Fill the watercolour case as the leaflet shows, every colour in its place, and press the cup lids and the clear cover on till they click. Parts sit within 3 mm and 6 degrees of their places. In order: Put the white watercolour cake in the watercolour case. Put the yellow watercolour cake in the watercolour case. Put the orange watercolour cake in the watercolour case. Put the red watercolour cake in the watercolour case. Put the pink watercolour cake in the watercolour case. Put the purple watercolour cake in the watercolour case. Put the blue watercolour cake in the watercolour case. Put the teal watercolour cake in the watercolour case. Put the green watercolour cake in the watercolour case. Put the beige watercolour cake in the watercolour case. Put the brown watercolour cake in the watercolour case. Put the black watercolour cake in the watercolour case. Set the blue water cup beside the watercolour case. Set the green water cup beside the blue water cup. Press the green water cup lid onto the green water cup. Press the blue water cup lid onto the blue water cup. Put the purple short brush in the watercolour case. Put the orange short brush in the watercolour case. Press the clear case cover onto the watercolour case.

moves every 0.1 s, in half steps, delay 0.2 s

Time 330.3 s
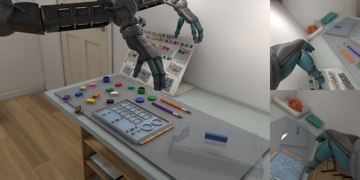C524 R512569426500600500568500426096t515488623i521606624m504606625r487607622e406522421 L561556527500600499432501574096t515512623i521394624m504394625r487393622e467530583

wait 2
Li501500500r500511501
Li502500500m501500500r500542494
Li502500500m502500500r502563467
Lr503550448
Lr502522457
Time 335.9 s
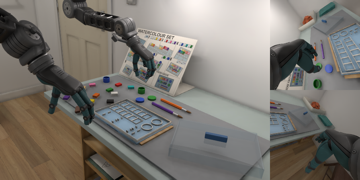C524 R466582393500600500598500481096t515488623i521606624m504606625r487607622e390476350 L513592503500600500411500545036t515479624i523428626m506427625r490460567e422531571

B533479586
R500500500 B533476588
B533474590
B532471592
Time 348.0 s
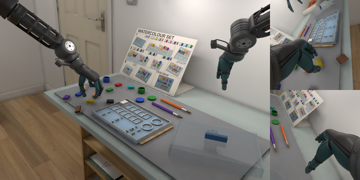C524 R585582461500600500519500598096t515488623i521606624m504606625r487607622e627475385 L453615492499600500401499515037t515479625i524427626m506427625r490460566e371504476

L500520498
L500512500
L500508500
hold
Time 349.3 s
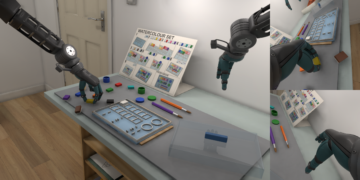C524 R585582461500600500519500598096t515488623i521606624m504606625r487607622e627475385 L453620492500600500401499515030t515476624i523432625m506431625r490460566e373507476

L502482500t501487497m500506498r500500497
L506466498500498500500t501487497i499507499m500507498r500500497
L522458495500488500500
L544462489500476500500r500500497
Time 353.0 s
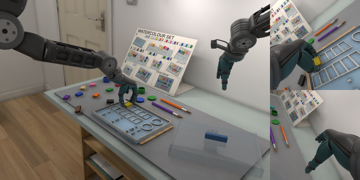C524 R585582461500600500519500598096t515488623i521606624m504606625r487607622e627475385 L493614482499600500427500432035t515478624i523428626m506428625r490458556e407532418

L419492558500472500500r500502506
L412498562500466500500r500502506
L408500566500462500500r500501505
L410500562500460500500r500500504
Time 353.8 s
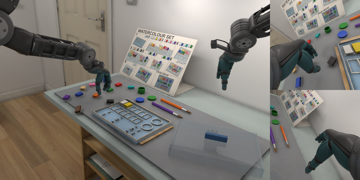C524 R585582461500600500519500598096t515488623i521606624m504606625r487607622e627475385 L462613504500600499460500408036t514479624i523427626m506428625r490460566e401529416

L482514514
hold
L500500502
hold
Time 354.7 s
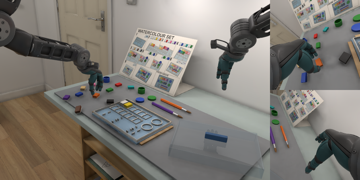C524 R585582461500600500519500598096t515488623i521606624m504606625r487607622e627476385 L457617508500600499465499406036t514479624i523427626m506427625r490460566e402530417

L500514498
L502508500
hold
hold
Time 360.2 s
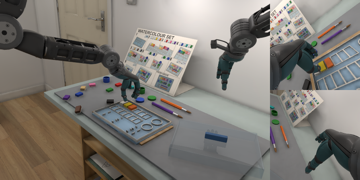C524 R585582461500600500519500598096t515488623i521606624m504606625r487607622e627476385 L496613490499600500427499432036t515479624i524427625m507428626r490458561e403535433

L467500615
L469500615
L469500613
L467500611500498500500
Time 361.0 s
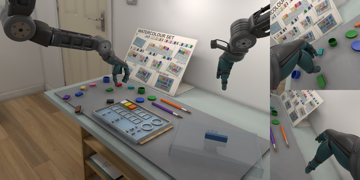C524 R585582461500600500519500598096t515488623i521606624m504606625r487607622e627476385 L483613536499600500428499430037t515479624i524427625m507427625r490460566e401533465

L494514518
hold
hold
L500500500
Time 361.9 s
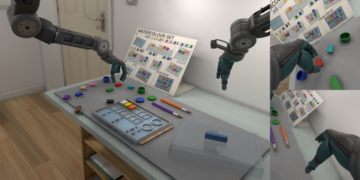C524 R585582461500600500519500598096t515488623i521606624m504606625r487607622e627476385 L481616542499600500428499430037t515479624i524427625m507427625r490460566e403533469

L500516502
L500510500
L500506500
hold
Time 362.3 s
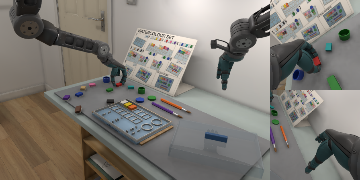C524 R585582461500600500519500598096t515488623i521606624m504606625r487607622e627476385 L481620542499600500428499430037t515479624i524427625m507427625r490460566e405533469

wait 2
Lt500495500i500506500m500504500
hold
Li500506500m500504500
Lt500501500i499501500m500505500
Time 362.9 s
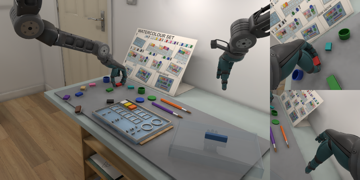C524 R585582461500600500519500598096t515488623i521606624m504606625r487607622e627476385 L481620542499600500428499430032t515477624i524430626m507429625r490460566e405533469

Lt500499500i499502500m499500500
Lt501493499i499504499m500501499
Lt501487497i499506498m500503498r500500497
Lt501485496i499508498m500506498
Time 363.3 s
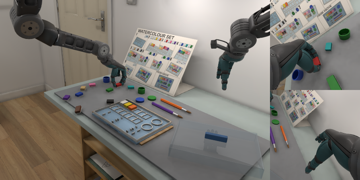C524 R585582461500600500519500598096t515488623i521606624m504606625r487607622e627476385 L481620542499600500428499430030t515477624i524433626m506432625r490460566e405533469

L500490500r500500497
L502472498i499509498m500506498r500500497
L506460482t501487497
L515458456r500500497
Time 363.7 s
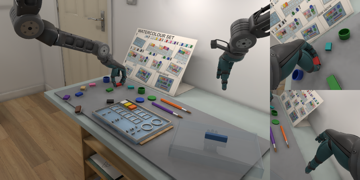C524 R585582461500600500519500598096t515488623i521606624m504606625r487607622e627476385 L481618542499600500428499430027t515475624i524433626m506432625r490460562e404533469

L524470425
L532482403500502500500r500499497
L537494389
L539500385
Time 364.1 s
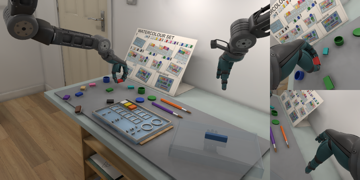C524 R585582461500600500519500598096t515488623i521606624m504606625r487607622e627476385 L485612532499600500428499430027t515475624i524433626m507432625r490460559e401534460

L541502383t502486497i499508498r500499498
L541500385
L539500385500502500500e514500424
L539500387
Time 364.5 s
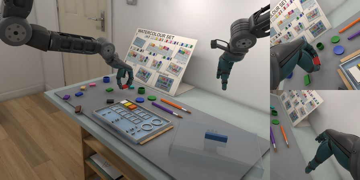C524 R585582461500600500519500598096t515488623i521606624m504606625r487607622e627475385 L492612509499600500428499431027t515475624i524433626m507432625r490458556e403536443

L537500391
L534500397
L530500409
L526504425500502502500
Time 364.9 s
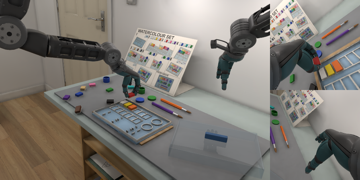C524 R585582461500600500519500598096t515488623i521606624m504606625r487607622e627476385 L501612484499600500427499432027t515475624i524433626m507432625r490458556e407535427

L519510444
L513516462
L507516478
hold
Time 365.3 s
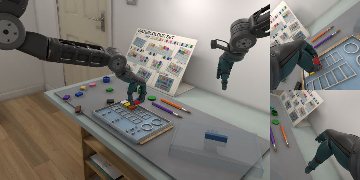C524 R585582461500600500519500598096t515488623i521606624m504606625r487607622e627476385 L505613472498600500427499432027t515475624i524433626m507432625r490458556e411533419

hold
hold
hold
hold
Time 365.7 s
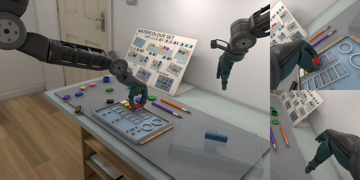C524 R585582461500600500519500598096t515488623i521606624m504606625r487607622e627475385 L505615470498600500427499432027t515475624i524433626m507432625r490458556e411533418

L500510500500496498500e502502504
L500518500500492498500e504504504
L500520500e504504510
L502512500e500504512
L500510500e498502510
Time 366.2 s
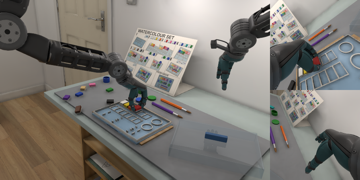C524 R585582461500600500519500598096t515488623i521606624m504606625r487607622e627476385 L505617470499600500429499430027t515475624i524433626m507432625r490458556e412534419

hold
L500504500
L500502500
hold
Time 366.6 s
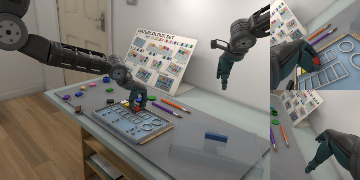C524 R585582461500600500519500598096t515488623i521606624m504606625r487607622e627475385 L505618471499600500429500430027t515475624i524433626m507432624r490458556e412534420

hold
Lt501493499i500504499m499503500
L498500498t500501500i500501500m500501500
L496500498t500502500i500498500m500498500
L496496498t500503500i500496500m500496500
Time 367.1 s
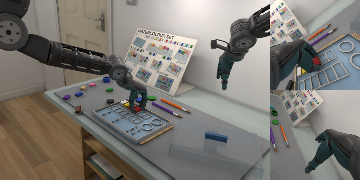C524 R585582461500600500519500598096t515488623i521606624m504606625r487607622e627475385 L505618471499600500429500430028t515476624i524433626m506432624r490458556e411534420

L492482504m500497500
L486466514
L467468541500504500500i500498500m500501500r500500501
L448480565500508500500i500498500m500500501r500501504
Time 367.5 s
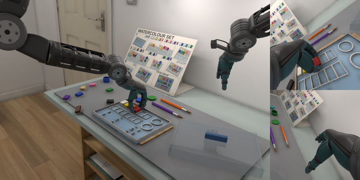C524 R585582461500600500519500598096t515488623i521606624m504606625r487607622e627475385 L504615471499600500429499430035t515479624i524429626m506429625r490458556e409534420

L430492586500512500500r500502506
L422496594500516500500m500499500r500502506
L418498598500520500500m500499500r500501506
L418500600498520500500
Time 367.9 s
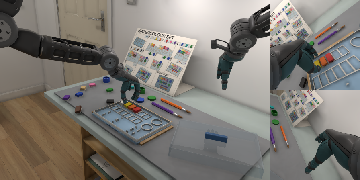C524 R585582461500600500519500598096t515488623i521606624m504606625r487607622e627475385 L491612486499600500424500435036t515479624i524427626m506428625r490460561e396532435

L418502600498520500500
L420502598500522500500r500500501
L422500596500522498500
L422500594498522498500
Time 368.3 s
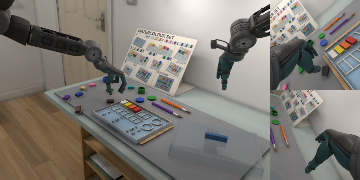C524 R585582461500600500519500598096t515488623i521606624m504606625r487607622e627475385 L475612506499600500415499447037t515479624i524427626m506428625r490460565e382523459

L426500590498518500500
L432500582500516500500
L440500571498514500500
L442502567498510500500e501458554
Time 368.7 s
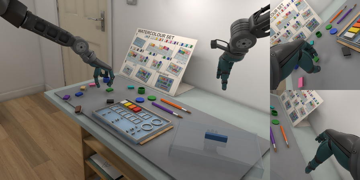C524 R585582461500600500519500598096t515488623i521606624m504606625r487607622e627475385 L462612522499600500409499458037t515479624i524427626m506428625r490460566e377509479

L446502565500508500500e503482526
L459510549500506498500
L471516535500506498500
L486514520
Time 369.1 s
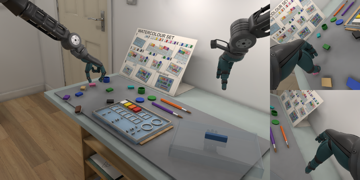C524 R585582461500600500519500598096t515488623i521606624m504606625r487607622e627476385 L450613536499600500407499465037t515479624i524427626m506428625r490460566e377504486

hold
hold
hold
hold
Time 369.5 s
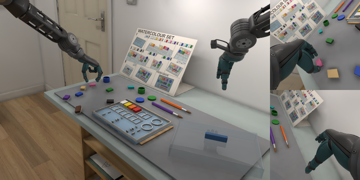C524 R585582461500600500519500598096t515488623i521606624m504606625r487607622e627475385 L448615539500600500406500466037t515479624i524427626m506428625r490460566e378506486

L500512500
L498524498
L500526498
L500520500
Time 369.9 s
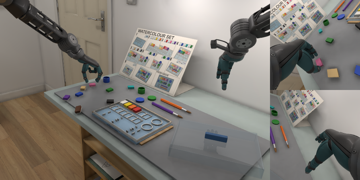C524 R585582461500600500519500598096t515488623i521606624m504606625r487607622e627475385 L447617539500600500406500466037t515479624i524427626m506428625r490460566e379508486

L500512500
L500508498
L500504500
hold
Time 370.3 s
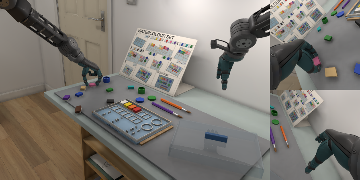C524 R585582461500600500519500598096t515488623i521606624m504606625r487607622e627475385 L447620539500600500406500466037t515479624i524427626m506428625r490460566e381510485

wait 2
Lt500495500i500506500m500505500
hold
Lt500495500i500506500m500505500
Lt500499500i500502500m500501500
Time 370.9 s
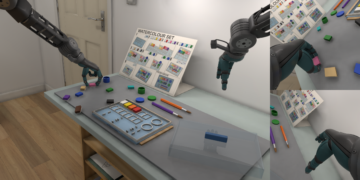C524 R585582461500600500519500598096t515488623i521606624m504606625r487607622e627475385 L447620539500600500406500466030t515476624i524431626m507431625r490460566e381510485

Lt500494499i499504499m500503499
Lt501488497i499506498m500505498r500500497
Lt501485496i499508498m499507497
Li499507498r500500497
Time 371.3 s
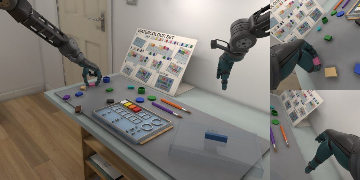C524 R585582461500600500519500598096t515488623i521606624m504606625r487607622e627475385 L447620539500600500406500466028t515475624i524433626m507432625r490460564e381510485

L502490498t501485497i499508498m499507498r500500497
L502472496m500507498
L512460486500498502500r500500497
L529460467500496502500
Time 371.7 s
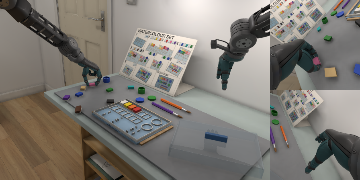C524 R585582461500600500519500598096t515488623i521606624m504606625r487607622e627475385 L448618539500600500406500466027t515475624i524433626m506433625r490460561e380509485

L547468447500494500500t501485496r500499497
L554484437498492498500
L556494433498492498500e497532456
L562500427498490500500r500499499
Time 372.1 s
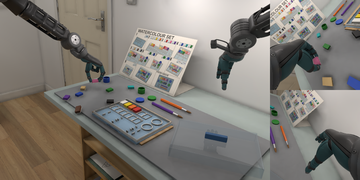C524 R585582461500600500519500598096t515488623i521606624m504606625r487607622e627475385 L455612530499600500407499463027t515475624i524433626m506433625r490459558e376504486

L568500418500486500500
L574500414502484500500
L574500412502482500500r500499499
L574500412502482500500
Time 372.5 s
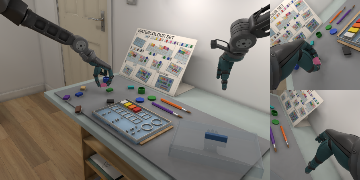C524 R585582461500600500519500598096t515488623i521606624m504606625r487607622e627475385 L470611512500600500411500454027t515475624i524433626m506433625r490458557e378516471

L574500412500482500500
L576500412500482500500
L576500412502484500500
L576500410502484500500
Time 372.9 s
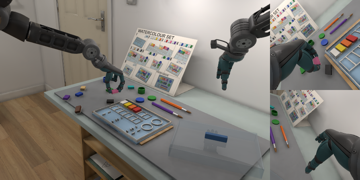C524 R585582461500600500519500598096t515488623i521606624m504606625r487607622e627475385 L483612497500600499417500444027t515475624i524433626m506433625r490457556e387527451

L576500410500486502500
L572500414500486500500
L568498422502488500500
L556502431502492500500e556504435
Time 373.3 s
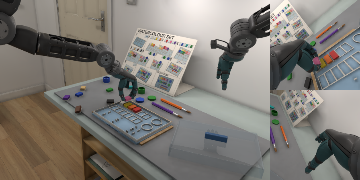C524 R585582461500600500519500598096t515488623i521606624m504606625r487607622e627476385 L499612479500600500423500436027t515475624i524433626m506433625r490457556e401533430

L549504443500494500500e543504461
L535510459500496500500e530504481
L525516473
L512516486
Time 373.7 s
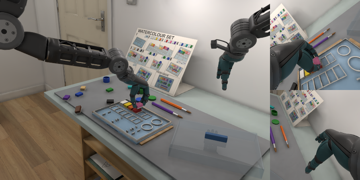C524 R585582461500600500519500598096t515488623i521606624m504606625r487607622e627476385 L509613466500600500427500432027t515475624i524433626m506433625r490457556e410534420

L504508494
L500500500
hold
hold
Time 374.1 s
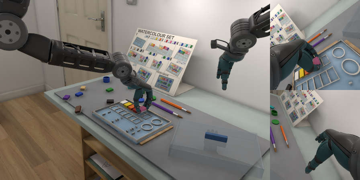C524 R585582461500600500519500598096t515488623i521606624m504606625r487607622e627475385 L510615465500600500427500432027t515475624i524433626m506433625r490457556e412534420

hold
L500510500
L500518500
L500518500
L500512500
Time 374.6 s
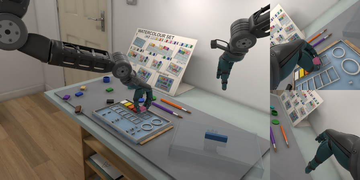C524 R585582461500600500519500598096t515488623i521606624m504606625r487607622e627475385 L510616465500600500427500432027t515475624i524433626m506433625r490457556e413534420

L500510500
L500508500
hold
hold
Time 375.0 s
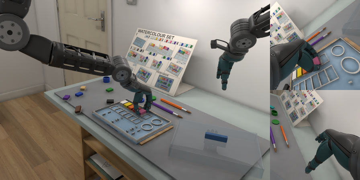C524 R585582461500600500519500598096t515488623i521606624m504606625r487607622e627475385 L510618465500600500427500432027t515475624i524433626m506433625r490457556e413535420

L498500498t502489498i499506499m500505499
Lt501496500i500502500m500502500
L498500498t500501500i500499500m500499500
L496496498t500503500i500497500m500497500
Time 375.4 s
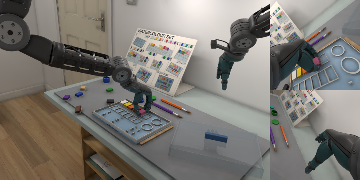C524 R585582461500600500519500598096t515488623i521606624m504606625r487607622e627476385 L510618465500600500427500432029t515476625i524432626m506432625r490457556e413535420

L490484500t500504500i500496500m500496500
L480470506
L458470517500496500500t500502500
L431480530500490500500i500499500r500501502
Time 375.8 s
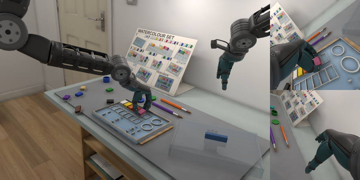C524 R585582461500600500519500598096t515488623i521606624m504606625r487607622e627475385 L508615465500600500427500432036t515479625i524428626m506428625r490457556e411534420

L409492538500482500500r500501505
L397498542500478500500m500499500r500501505
L393500543500476500500t500499500r500501506e442468493
L393500545500474502500r500501505e446468495
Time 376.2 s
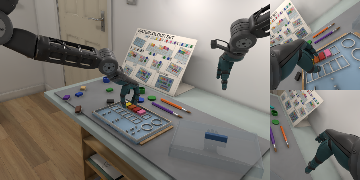C524 R585582461500600500519500598096t515488623i521606624m504606625r487607622e627475385 L489613473500600500436500423037t515480625i524427626m506428625r490459561e400529418

L393500545500472502500r500501504e454468489
L395500543500470500500e462468485
L395502541500470500500r500500501e466468485
L395500543502470500500e470470487
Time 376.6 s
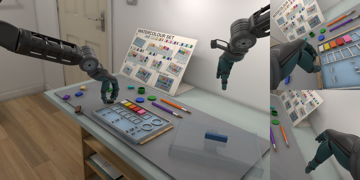C524 R585582461500600500519500598096t515488623i521606624m504606625r487607622e627475385 L468612482500600500452500412037t515479625i524427626m506427625r490460565e390522417

L395502543502472502500e472472489
L393500543500472502500e472474491
L393500543500474502500e472476497
L395500543500474500500
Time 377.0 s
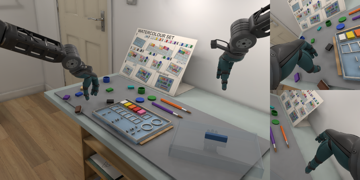C524 R585582461500600500519500598096t515488623i521606624m504606625r487607622e627475385 L449612490500600500468500405037t515479625i524427626m506427625r490460566e383517415

L403502540500478500500
L415504534500482500500
L435512526
L456516517500494502500
